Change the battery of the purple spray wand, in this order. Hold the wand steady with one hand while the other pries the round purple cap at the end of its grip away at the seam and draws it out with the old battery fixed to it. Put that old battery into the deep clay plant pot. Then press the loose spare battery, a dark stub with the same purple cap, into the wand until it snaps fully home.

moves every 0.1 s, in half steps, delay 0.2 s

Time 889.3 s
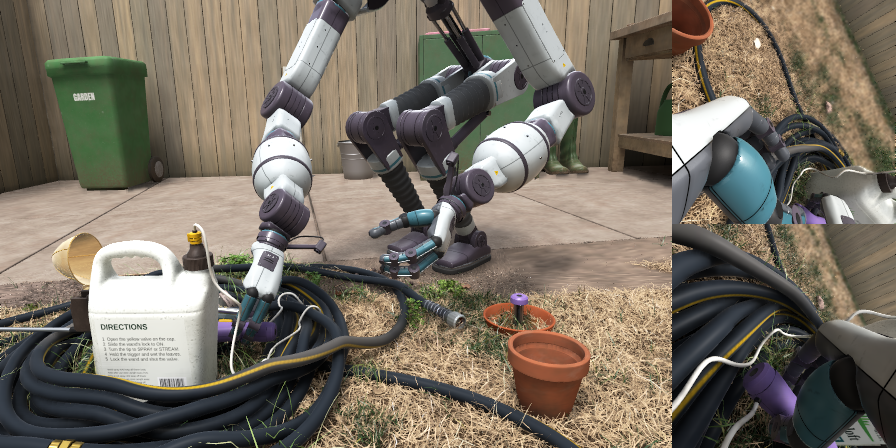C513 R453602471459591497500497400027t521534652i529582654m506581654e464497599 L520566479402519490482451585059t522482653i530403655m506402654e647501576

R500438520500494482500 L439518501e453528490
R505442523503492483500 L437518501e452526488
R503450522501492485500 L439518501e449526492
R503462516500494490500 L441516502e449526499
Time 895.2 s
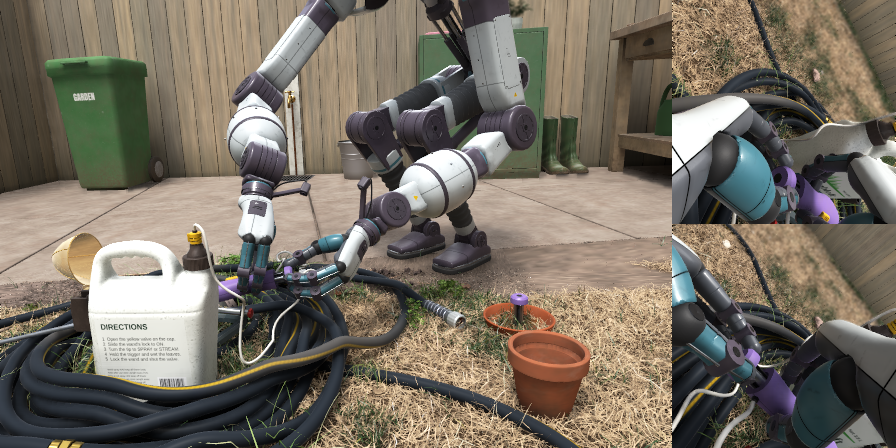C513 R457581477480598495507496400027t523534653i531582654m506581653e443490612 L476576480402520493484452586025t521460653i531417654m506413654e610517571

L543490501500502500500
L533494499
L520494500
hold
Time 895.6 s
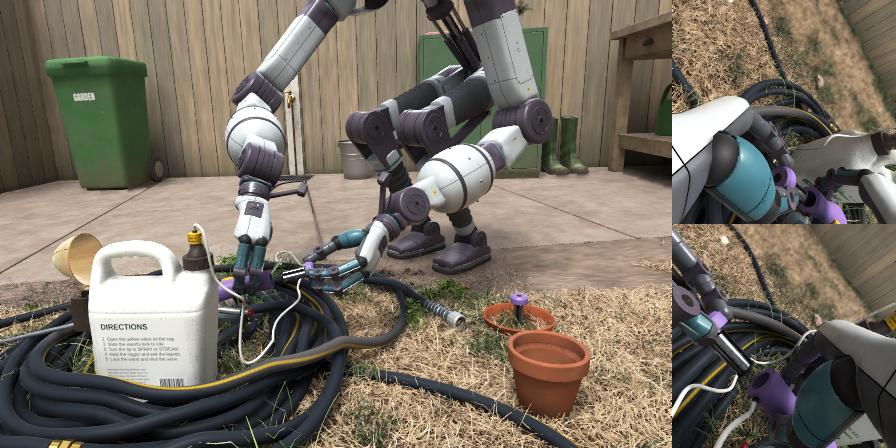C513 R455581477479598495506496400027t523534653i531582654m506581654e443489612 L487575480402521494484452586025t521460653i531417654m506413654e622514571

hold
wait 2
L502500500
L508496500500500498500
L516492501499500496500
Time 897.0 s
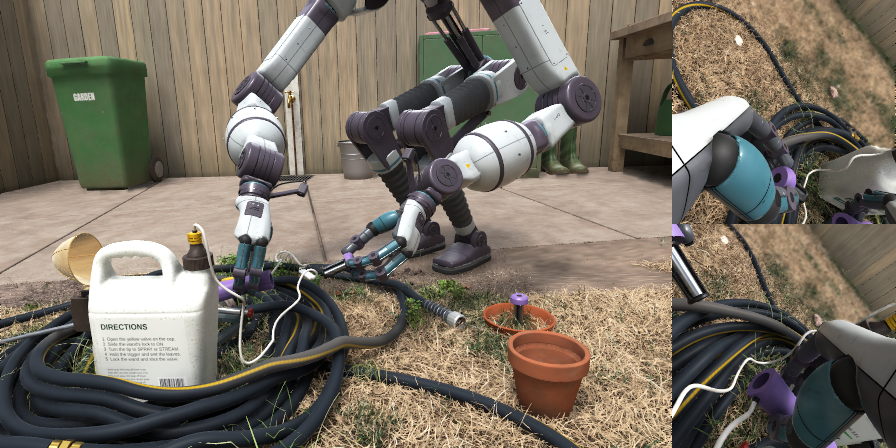C513 R455581477479598495506496400027t523534653i531582654m506581654e443489612 L508569474410543498478460589025t521460653i531417654m506413654e645502555

L603480427491514447500e559398363
L603480427493512446500e544396370
L597482428493512446500e530400383
L594482431491512449500e518404394
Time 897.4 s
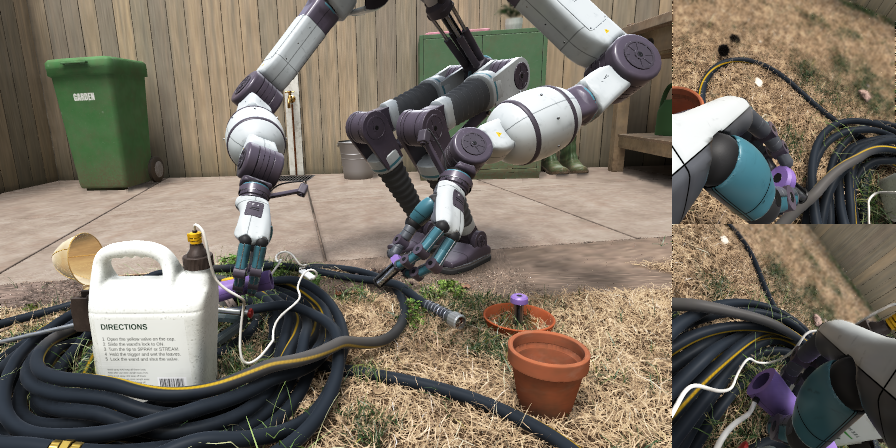C513 R455581477479598495506496400027t523534653i531582654m506581654e443490612 L533566459434575501474476594025t522460653i531417654m506413654e662478522

L596486430491512447500e510406402
L598486430493512446500e501410410
L594490431493512450500e496420423
L587498438495510456500e491438439
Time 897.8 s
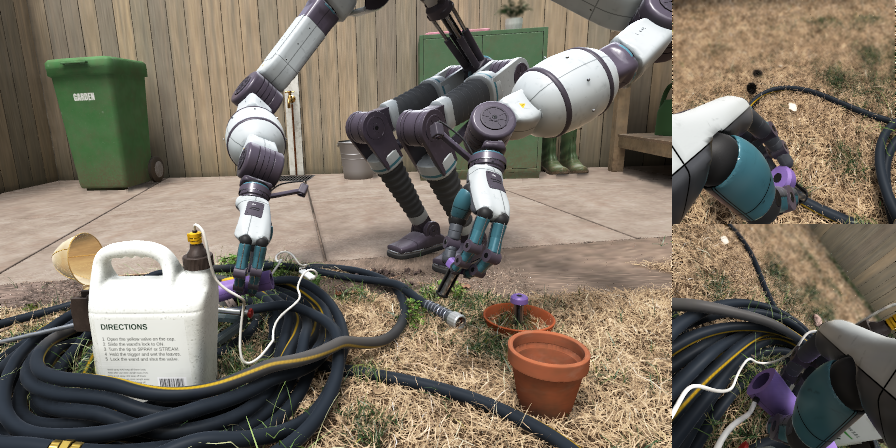C513 R455581477479598495506496400027t523534653i531582654m506581654e443489612 L554564445466594500476491597025t522460653i531417654m506413654e665458502

L578510444494508462500e490456455
L569520450496506470500e490476471
L556526464496504482500e493492487
L538526476498502490500
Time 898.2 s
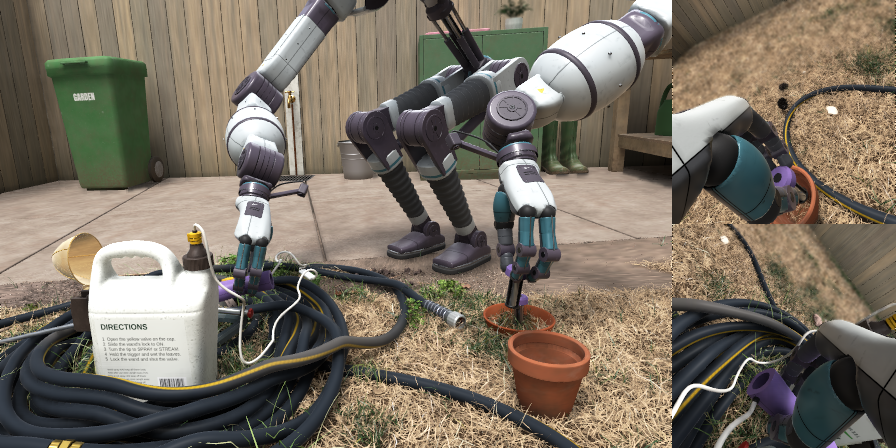C513 R455581477479598495506496400027t522534653i531582654m506581654e443490612 L571564433492600498481500598025t522460653i531417654m506413654e664449493

L524522487
L512514491
L505508495
L502502498
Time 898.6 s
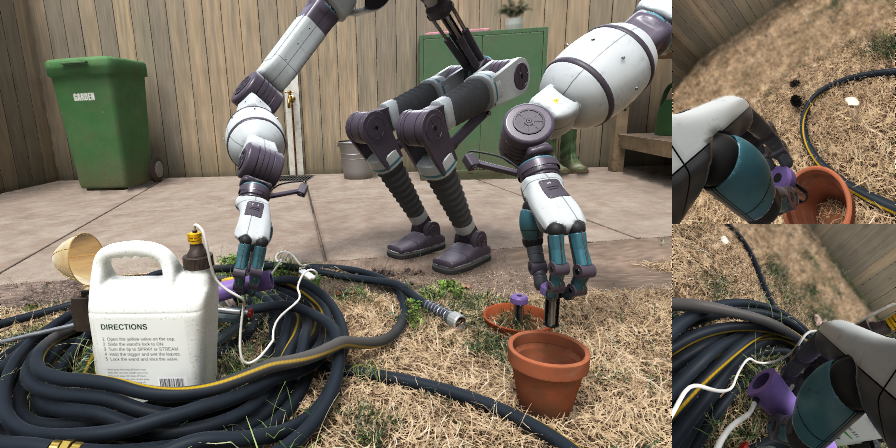C513 R455581477479598495506496400027t523534653i531582654m506581654e443490612 L580569428501600497484503599025t522460653i531417654m506413654e663449492

hold
hold
L498508500
L496518501
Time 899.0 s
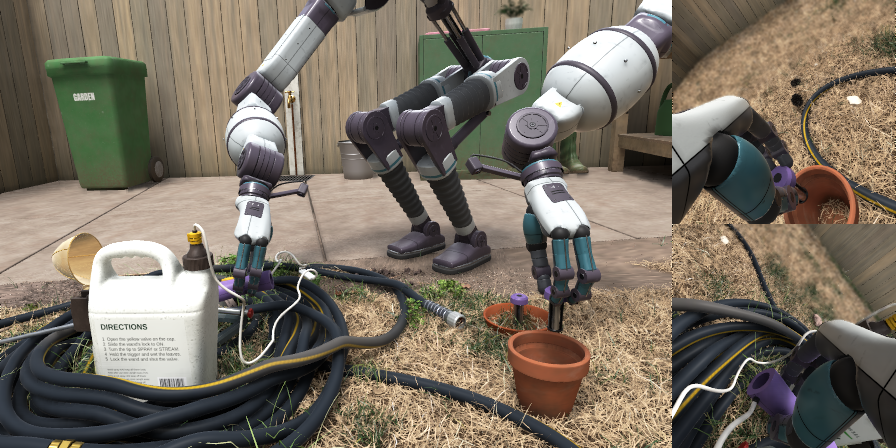C513 R455581477479598495506496400027t523534653i531582654m506581654e443490612 L581570427501600497484503599025t522460653i531417654m506413654e663449492

L496530501
L496540501
L494548501
L494552501e481546516
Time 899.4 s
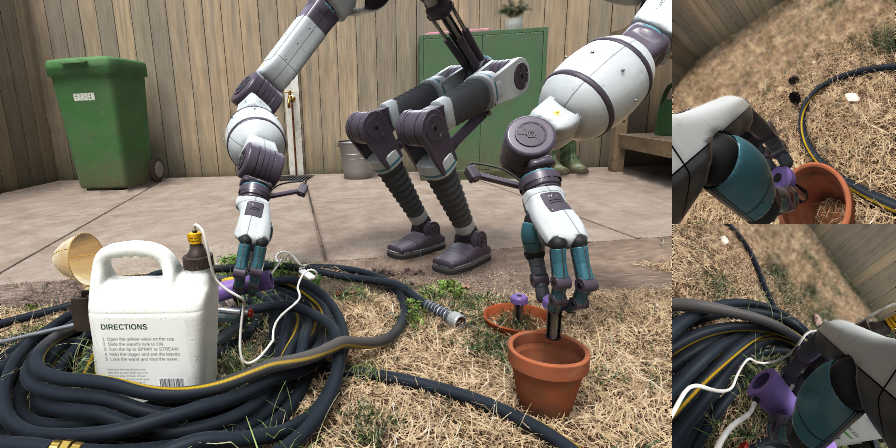C513 R455581477479598495506496400027t522534653i531582654m506581654e443490612 L580576427501600497484503599025t522460653i531417654m506413654e661456495

L497552503e481540514
L498548502
L498540500
L498532500
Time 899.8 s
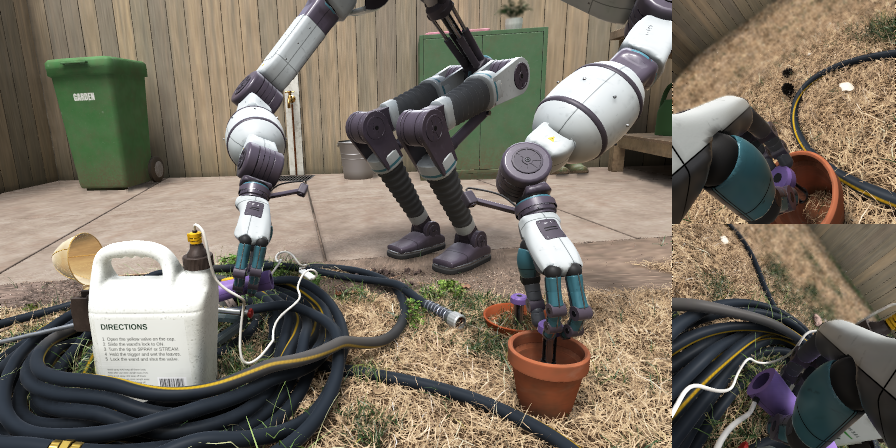C513 R455581477479598495506496400027t522534653i531582654m506581654e443489612 L579586427501600497484503599025t522460653i531417654m506413654e658463497

L500518498
L502512502t505466486i498524492m501514495
Lt502488497i499508498m500505499
L500502500t500501500i501500500m500499500
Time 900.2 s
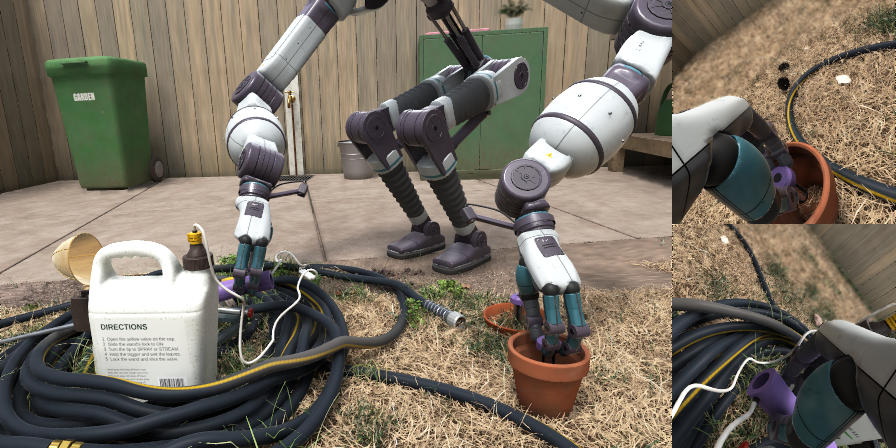C513 R455581477479598495506496400027t522534653i531582654m506581654e443489612 L579592427501600497484503599025t522460653i531417654m506413654e656468500

Rt504546479i498467486m501485495 Li500499500
Lt500500499i500499500m500499500
Lm500499500
Lt500501500i500498500m500497500
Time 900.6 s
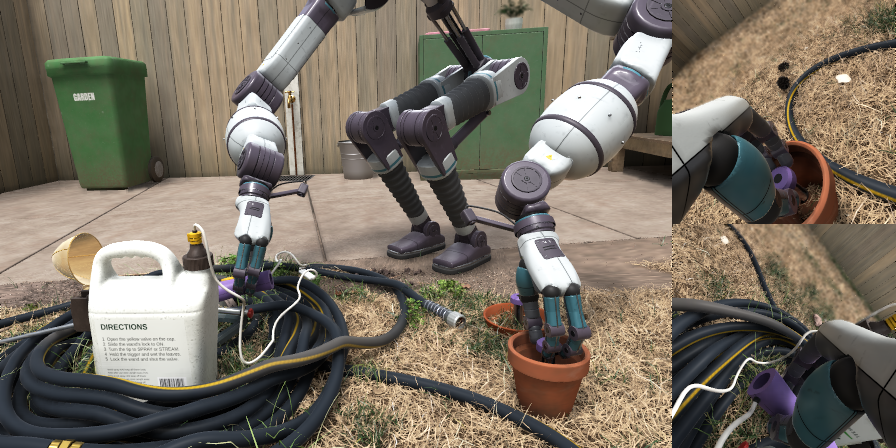C513 R455581477479598495506496400027t522534653i523582654m506581654e443489612 L579592427501600497484503599030t522463653i531415655m505412655e656469500

Lt500508500i500493500m501493500
Lt500512501i499493500
Lt500509500i499496500m500497500
Lt500504500i499500500m500501500
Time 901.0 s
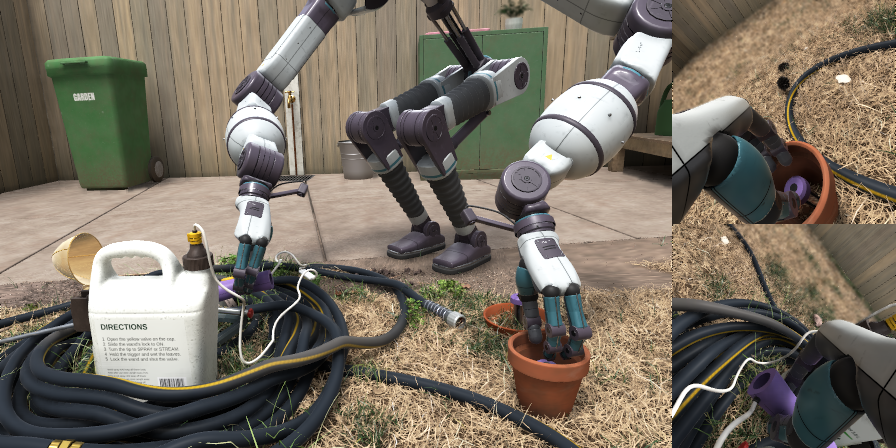C513 R455581477479598495506496400027t522534653i523582654m506581654e443489612 L579592427501600497484503599039t522468653i531410655m506407655e656469500

Li500502500m500503500
Rt503546479i505467487 Li500503500m500503500
Lm500503500
Lm500503500
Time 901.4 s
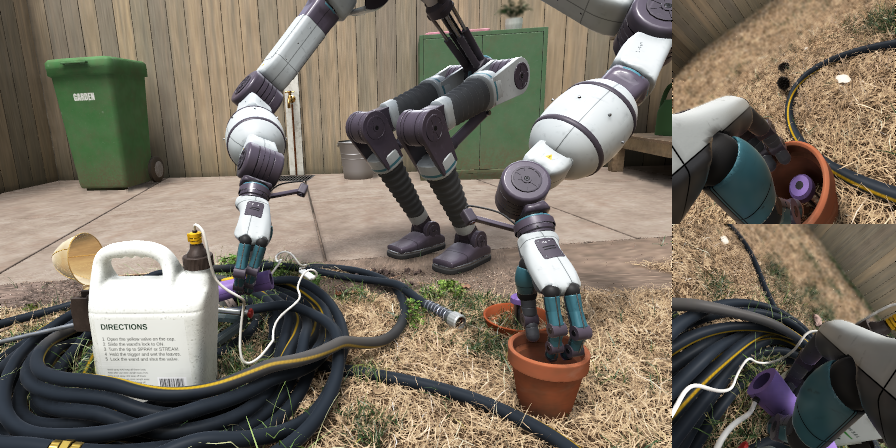C513 R455581477479598495506496400027t522534653i524582654m506581654e443489612 L579592427501600497484503599046t522474653i530409655m506407655e656469500

hold
hold
hold
Rt502546480
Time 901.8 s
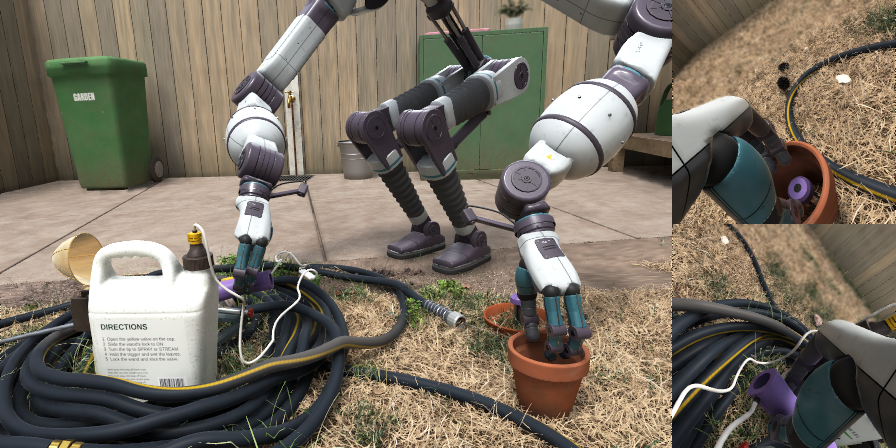C513 R455581477479598495506496400027t522534653i523582654m506581654e443489612 L579592427501600497484503599043t522474653i530411655m506410655e656469500

L500496500
L500486500
L501474504t500503500i500496500m500496500
L502460510t500506500i500493500m500493500e517466486
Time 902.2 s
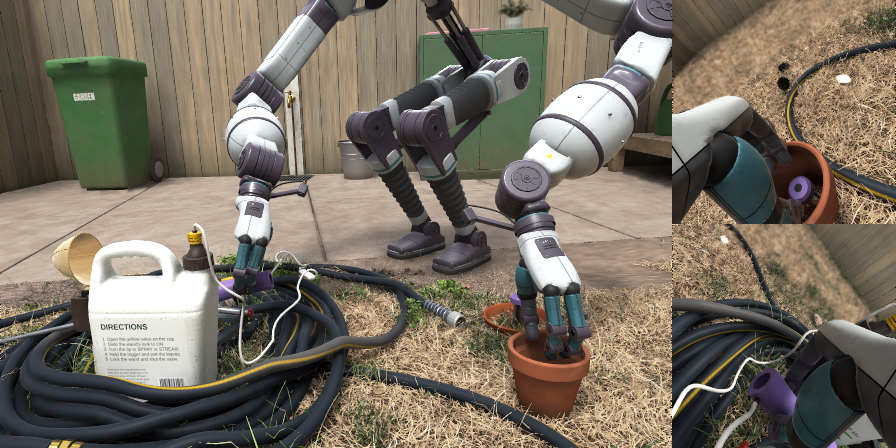C513 R455581477479598495506496400027t521534653i524582654m506581654e443489612 L579592427501600497484503599043t522474653i530411655m506410655e656469500

L505456523
L508460545
L515476572
R500498500500498500500t501546479i505466486 L520490592e536478527
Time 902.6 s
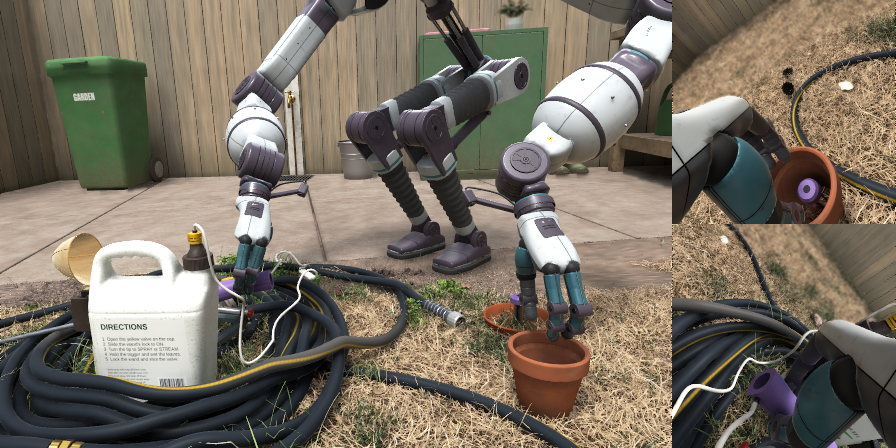C513 R455581477479598495506496400027t521534653i524582654m506581654e443489612 L580583431500600496484504599055t521479653i530404655m506404655e659463498

L523500606e536486535
Ri501467487 L522504612e536492543
Ri490474490m499483493 L522504614e533496548
Rt511546480i488479491m499480492 L522504614e532500553
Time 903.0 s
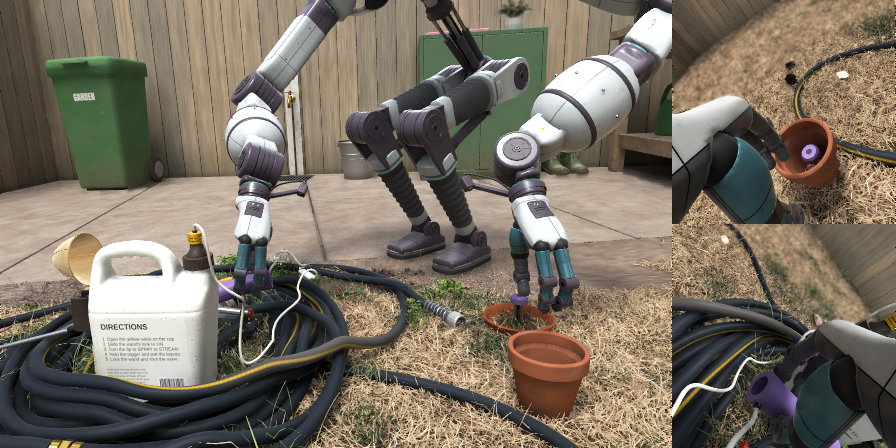C513 R455581477479598495506497400026t515534652i541578654m507583655e443489612 L584581450500600496484504599056t521480653i530404655m506404655e667458504

Rt514545481i490477490m499479492 L524504613e532500554
Rt518545482i496473489 L524506613502502500500e528500553
L523508610e524502554
Rt519545481i498472488 L520512604e521508559
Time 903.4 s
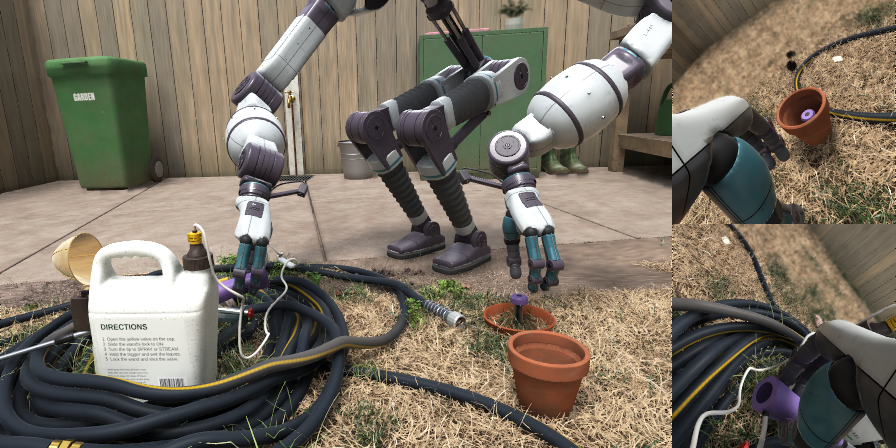C513 R455581477479598495507496400026t509535651i532579654m505585655e443489612 L589581474500600496484504599056t521480653i530404655m506404655e674457514

L519518590500500500500e516512554
Rt517546480 L515524572
R500500500502502500500 L511526551
Rt516547480 L507520533
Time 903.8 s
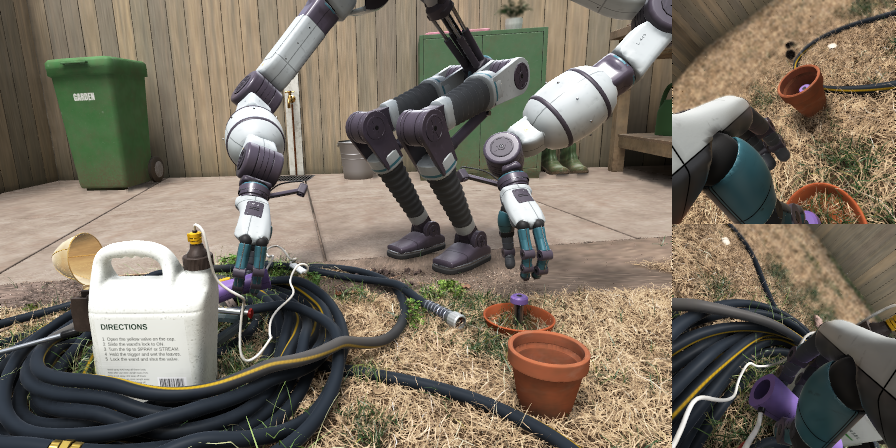C513 R455581477479598495507496400027t514534652i535579654m505583655e442489612 L593584494501600496484504599056t521480653i530404655m506404655e678458526

L504512518
R500498500t516548479i494471487m501482493 L502506508
hold
hold
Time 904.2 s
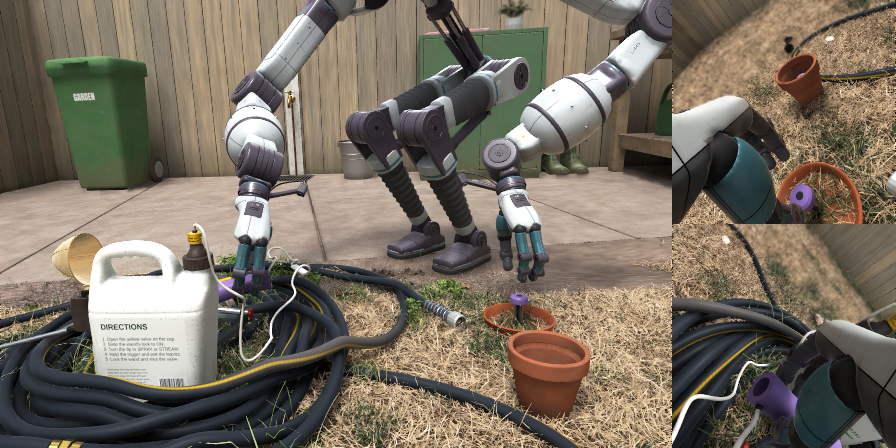C513 R455581477479598496506497400027t517533652i535580654m505582655e443489612 L594587500501600497484503599056t521480653i530404655m506404655e679461532

hold
Rm501487494
hold
Lt500499500i500501500m500501500
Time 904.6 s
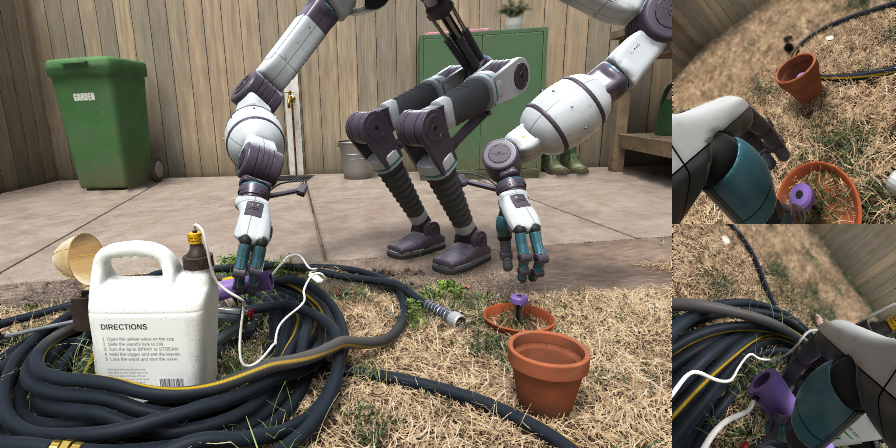C513 R455581477479598496506497400027t524533653i529581654m506579654e443489612 L594588500501600497484503599056t521480653i530404655m506404655e679461532

L500504500t500497500i500504500m500504500
L500508500t500492500m500503500
L502516500t500500501i500501500m500501500
Rt506548479i500468487m500488495 L502524500t500499500i500502500m500503500
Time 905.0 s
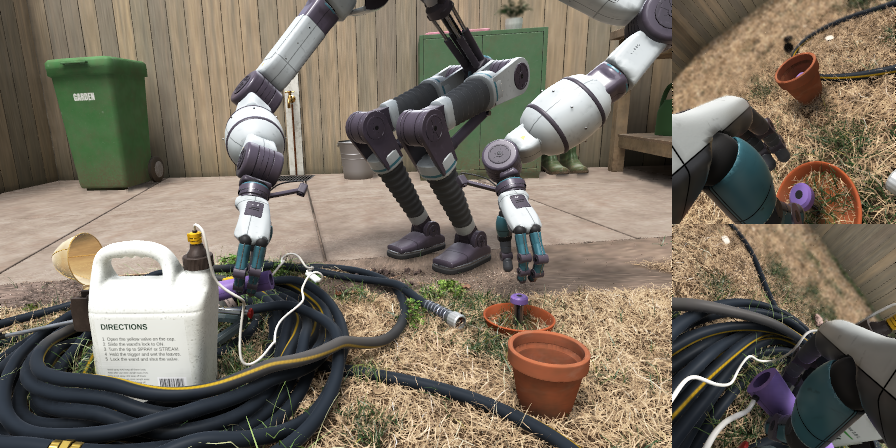C513 R455581477479598496506497400027t524533653i529581654m506579654e443489612 L594588500501600497484503599052t522478653i530406655m506406655e679462533

L502532500t500492499i500507499m500504499e491518506
L504536499t500500499i500501500m500501500e489520504
L502536500t500499500i500501500m500501500e488522509
L502534500t500503500e488522511
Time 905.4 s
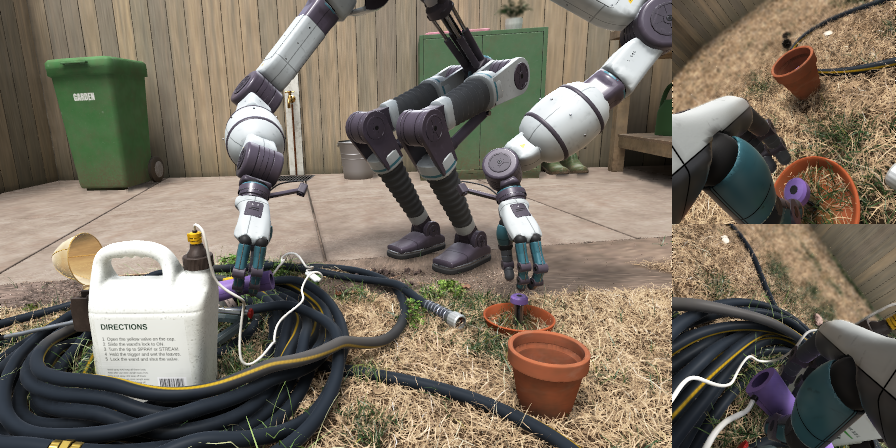C513 R455581477479598496506497400027t525532653i534581655m505579654e443489612 L595595500501600497484503599041t522472653i530411654m506409654e677465534

L500528500e490518508
L500522500e493514506
L500514500e495510503
L500510500
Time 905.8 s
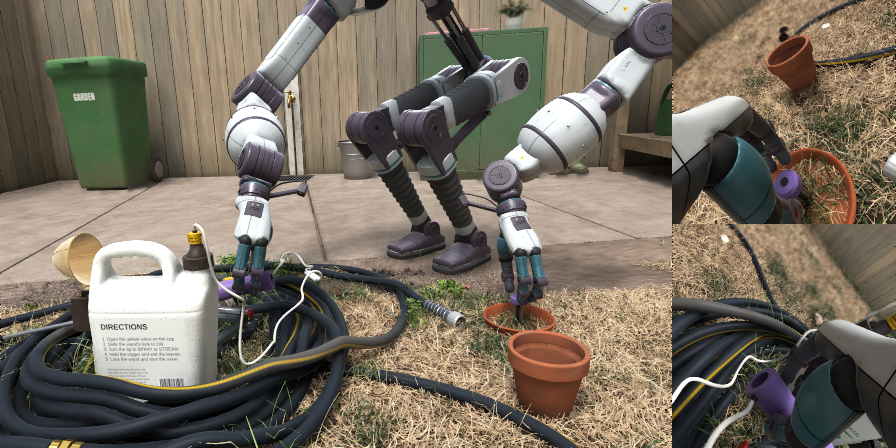C513 R455581477479598496506497400027t525532653i534581655m505579654e443489612 L595600500501600497485503599044t521474653i530410654m506410654e675469536

R500498500498498500500
Rt504548478i495468486m501488495
hold
Lt500497500i500504500m500504500
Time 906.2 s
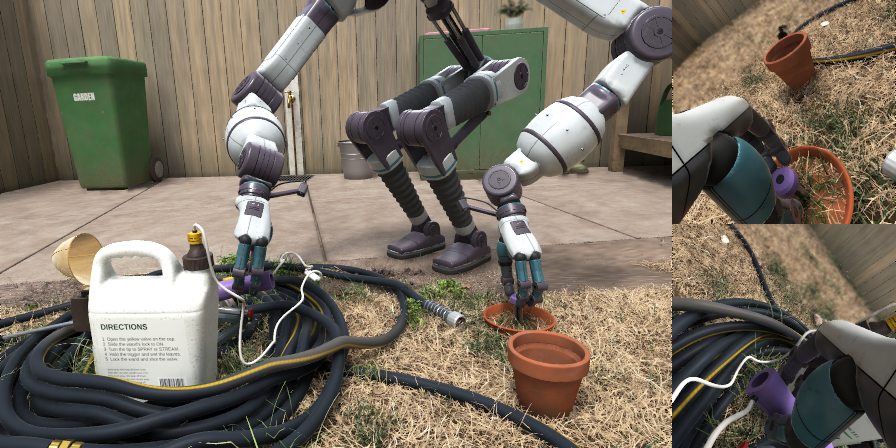C513 R455581477479598495506497400027t525532653i533581655m505579654e443489612 L595602500500600497484503599044t521474653i530410654m506410654e674470536

Lt500496500m500505500
Lt500496501i500504500m500505500
Rt503547479 Lt500497501i500504500m500505500
Lt500497500i500504500m500505500
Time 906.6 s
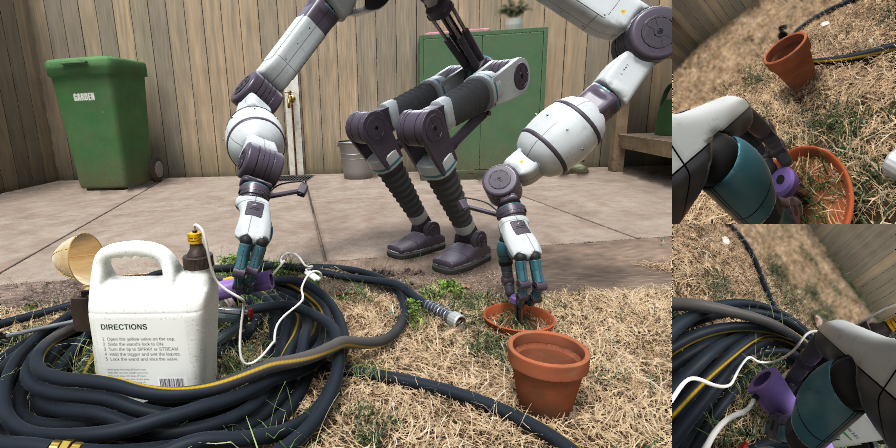C513 R455581477479598495507496400026t525533653i523581654m505579653e442489612 L595602500501600497484503599037t522472653i530414654m506414654e674470536

Lt500495500i500504500m500505500
Lt500499500i500504500m500505500
Rt502547479 Lt500497500i500501500m500501500
Lt502478494i499513496m500506497
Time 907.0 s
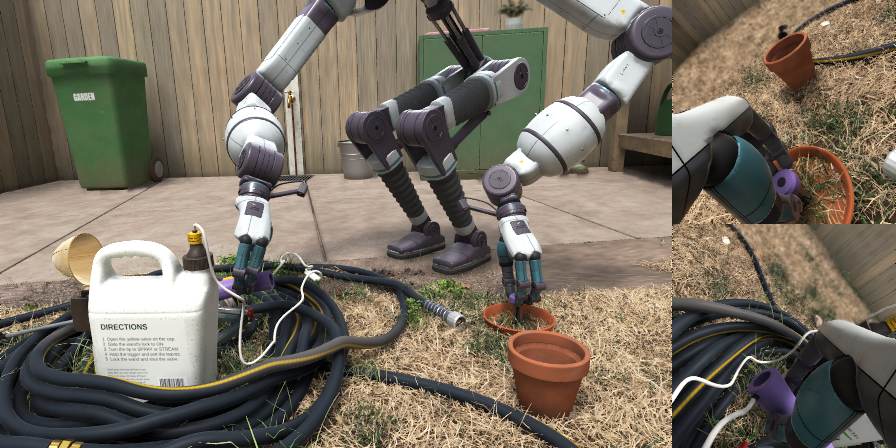C513 R455581477479598495507496400027t525533653i524581654m505579653e442489612 L595602500501600497484503599031t522469654i530418655m506419655e674470536

Rt501547479 Lt504459484i499524491m501512494
Lt505452479i499530488m501516493
Lt504460484i499525490m501514494
Rt500547479 Lt503468488i500521492m500513495
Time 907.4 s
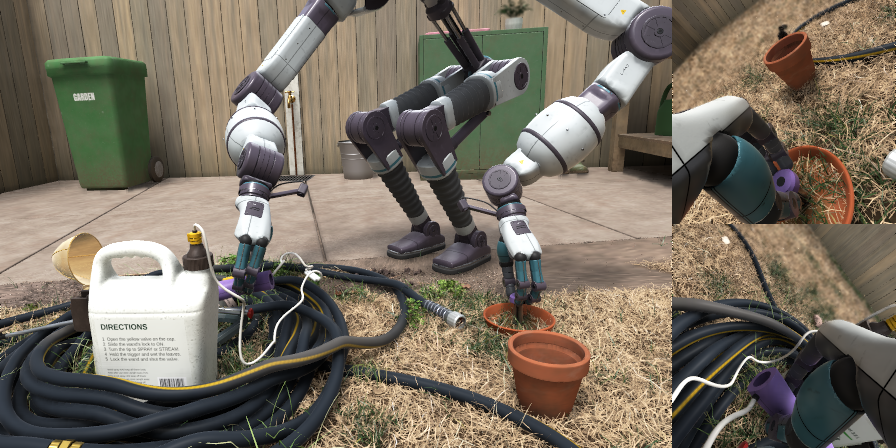C513 R455581477479598495507496400027t524533653i524581654m505579653e443490612 L595602500501600497484503599026t522465653i530419654m506419654e674470536

hold
Lm501512495
hold
Rt499547479i505467486
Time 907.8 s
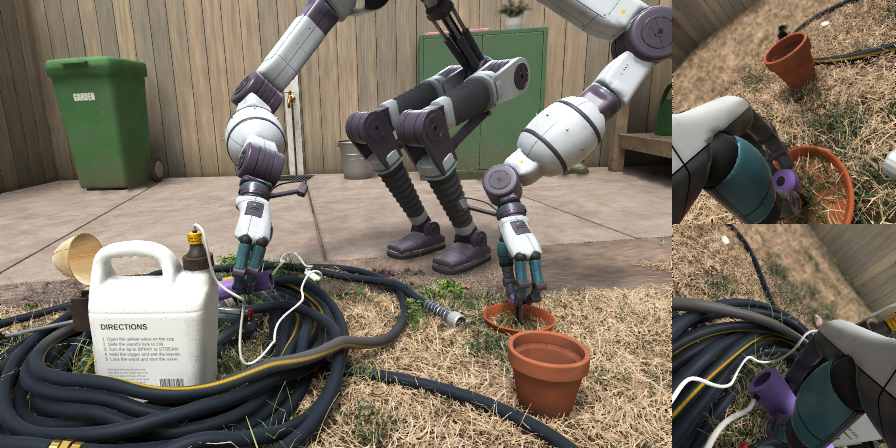C513 R455581477479598495506496400027t523533653i524581654m505579654e443490612 L595602500501600497484503599026t522465653i531420654m505419654e674470536

hold
L500492500
L500484500
L498466498
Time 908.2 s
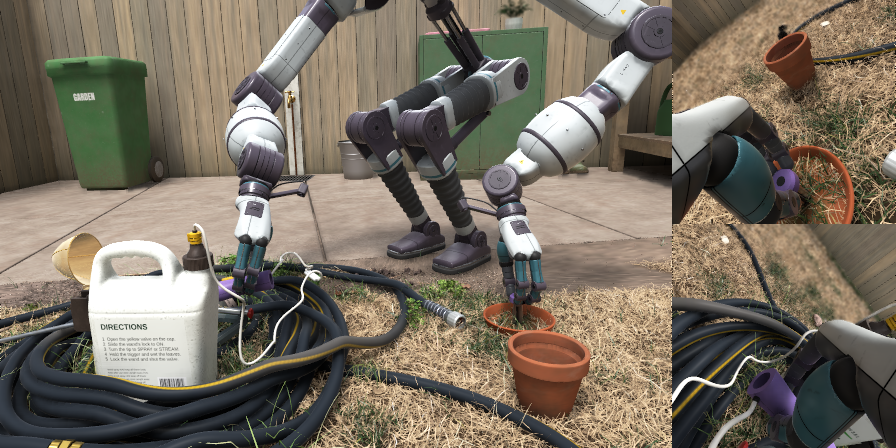C513 R455581477479598495506497400027t521533652i526581654m505581654e443490612 L595602500501600497484503599026t522466653i531420654m506419654e674470536

L491450498501500504500e515470485
L483432496502498508500e517460476
L472422494502498510500t503466487i498522492m501513495e519456473
Rt500546480i503467486m501486495 L453418490504496518500t504461484i498525491m501515494e515460474
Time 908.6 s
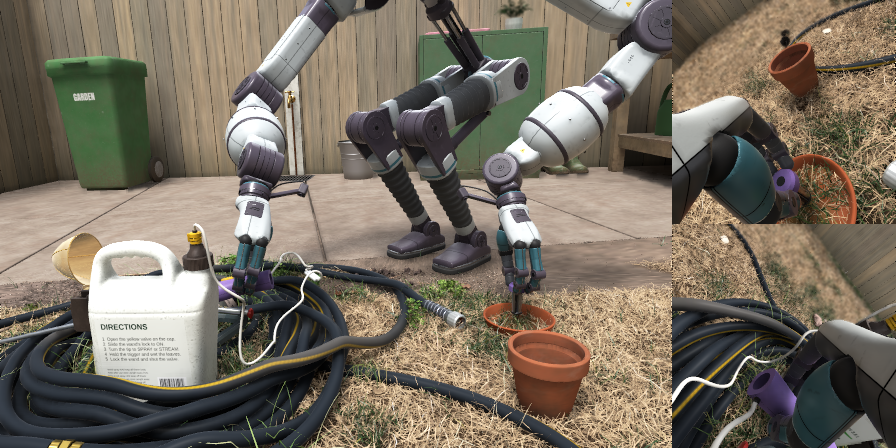C513 R455581477479598495506497400027t521533652i526581654m505581654e443490612 L594594500499600497484503599026t522466653i531420654m506419654e677466535

L435422485505496525500t504457481i498528489m501517493e509468476
L418436479507494533500t505455480i499529488e503484483
L404454473506492540500e494504491
L393474470508490545500e487528507
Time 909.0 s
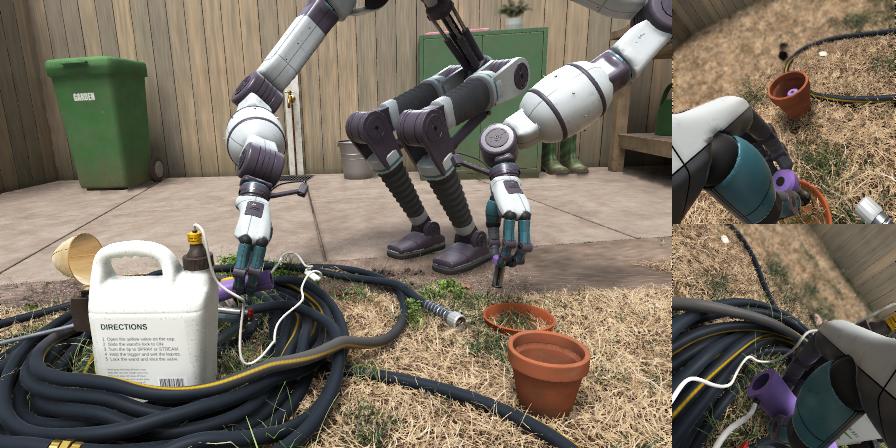C513 R455581477479598495506497400027t521533652i528581654m506581654e443489612 L582577497485599500481497598026t522465653i529420654m506419654e680458529

L387488469511490551500e479544515
L389498469511490551500e474554524
L391500468509490551500e467562529
L389504469509490551500e459574537
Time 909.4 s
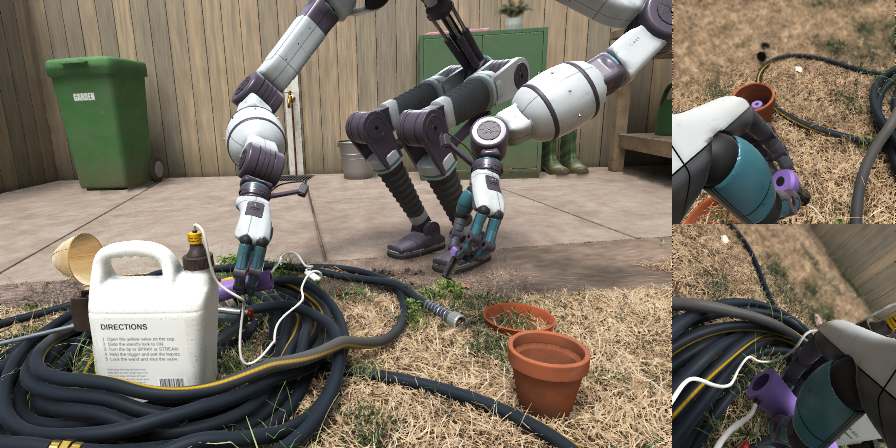C513 R455581477479598495506497400027t521533652i528581654m506581654e443490612 L558572491453588504477483596025t522465653i530420654m506419654e677462529

L383506470509490553500e448584546
L381506468509490553500e436592553
L379506469511490553500e423596559
L381508470511488551500e411598562
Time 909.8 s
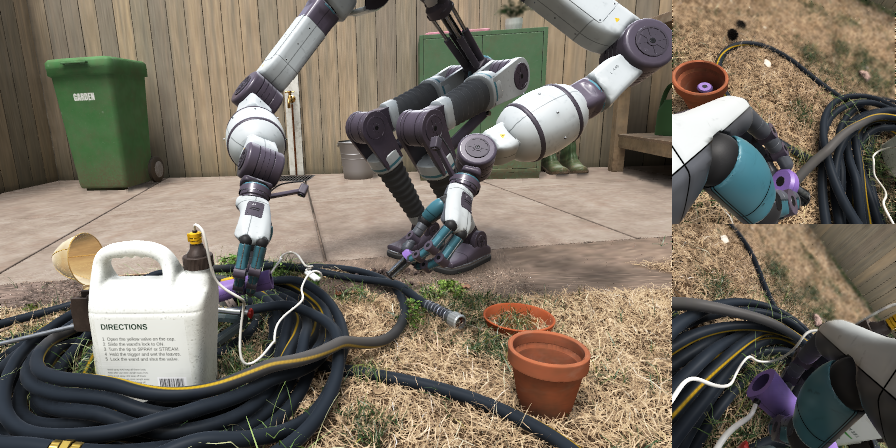C513 R455581477479598495506497400027t520533652i528581654m506581654e443490612 L533572485424565505479469593025t522465653i530420654m506419654e669477536

L384510472508488549500e399596563
L391512478507492541500e397586555
L401514484507494531500
L417516493504494520500
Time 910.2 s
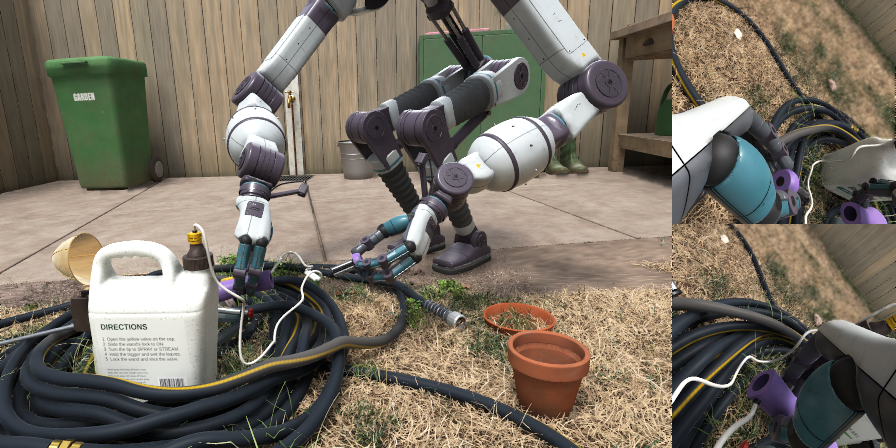C513 R455581477479598495506497400027t520533652i528581654m506581654e443490612 L507572478406534502486456589025t522465653i530420654m506419654e651497547

L430516499502496510500
L445514502
L455512501
L470510502
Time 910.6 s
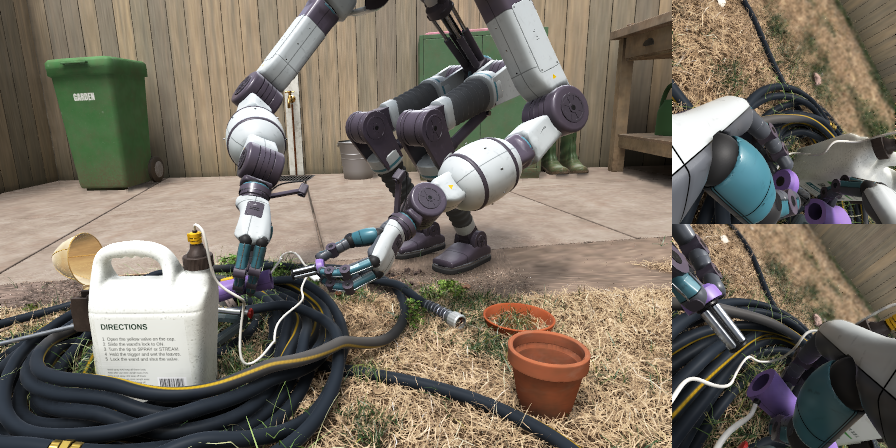C513 R455581477479598495506497400027t520533652i528581654m506581654e443490612 L491574477402521501490452587025t522465653i530420654m506419654e633509554

L480506502
L490504502
hold
hold
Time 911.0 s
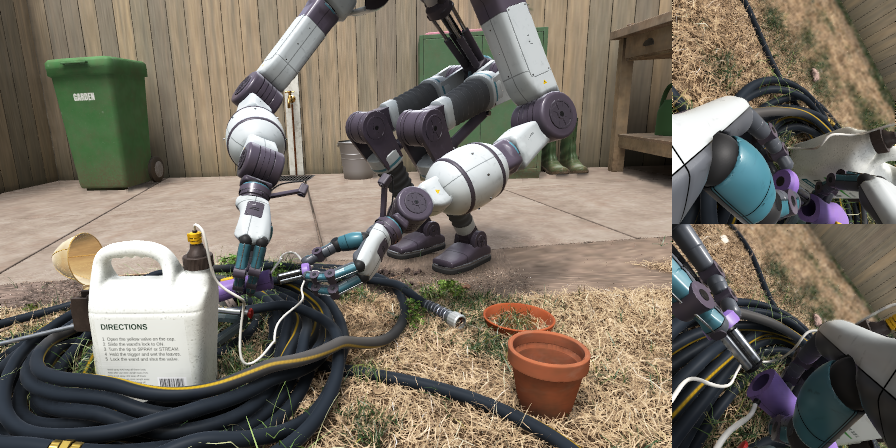C513 R455581477479598495506497400027t520533652i528581654m506581654e443490612 L485576477402522500490452587025t522465653i530420654m506419654e626512554

hold
L498500502500498500500
L497500507500496500500
L495500513500492502500
L494500518500490502500
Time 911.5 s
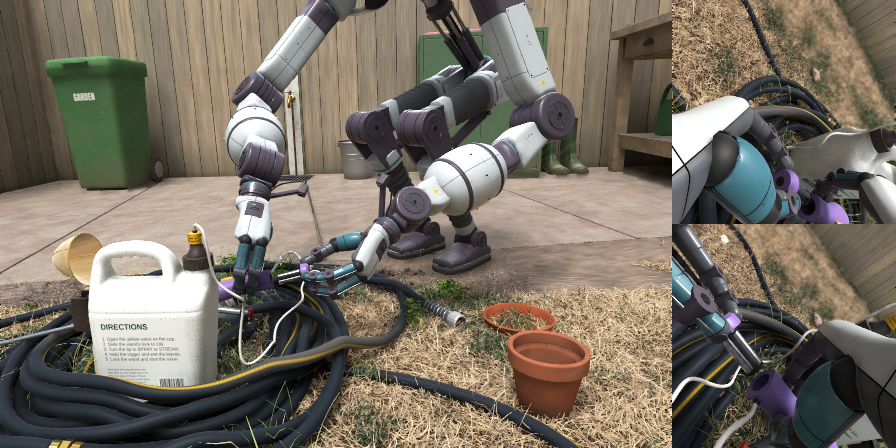C513 R455581477479598495506497400027t520533652i528581654m506581654e443490612 L484576477402522500489452587025t522465653i530420654m506419654e626512555

L493500516500492500500
L494500511500494500500
hold
L500500502500498500500
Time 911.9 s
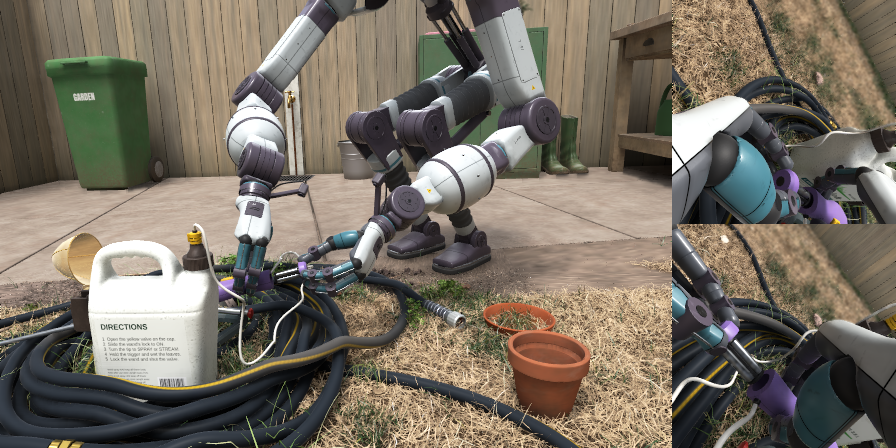C513 R455581477479598495506497400027t520533652i528581654m506581654e443490612 L483575480403522494484452586025t522465653i530420654m506419654e622514564

hold
hold
Lt504456480m501518492
L496500499e500500492
L492500500
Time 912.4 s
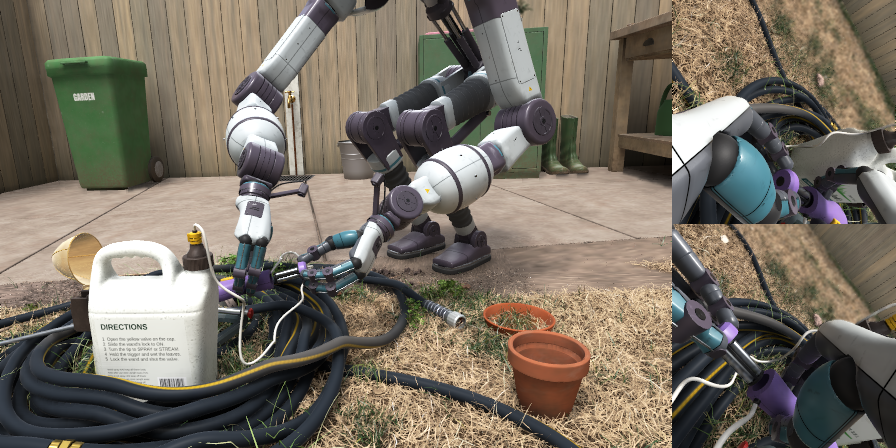C513 R455581477479598495506497400027t520533652i528581654m506581654e443490612 L483576480403522493483452586025t522465653i530420654m506419654e620515567

L491500498
L492502500
L490502500
L490502500
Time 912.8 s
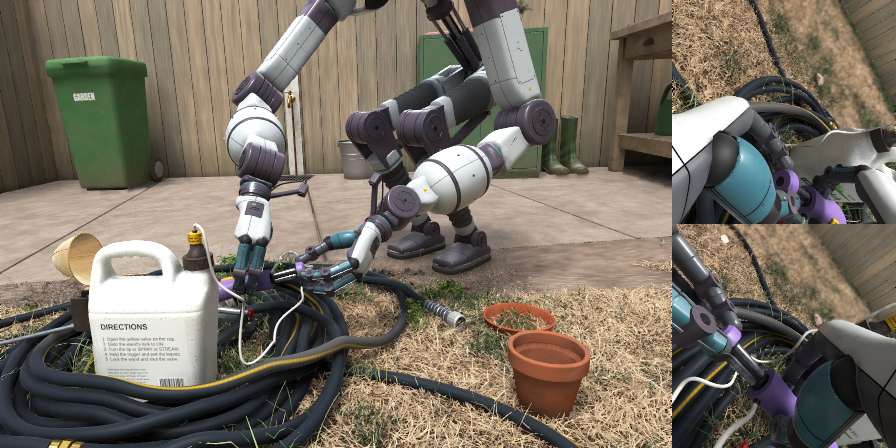C513 R455581477479598495506497400027t520533652i528581654m506581654e443490612 L482576480403521493483452586025t521465653i530420654m505419654e619515566

L492500500
L492500500
hold
hold
